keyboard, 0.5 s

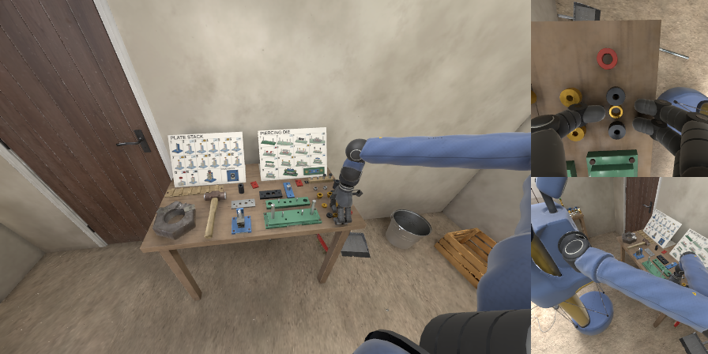R 344 691 565, 0 100 -2, 3 -2 -100, 41, tips 0 -32 158, 15 31 160, -15 31 160. Base. Head -14 38. Camera 1499, 0 62 78, 100 0 0

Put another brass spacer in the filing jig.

> f5 s2 x1
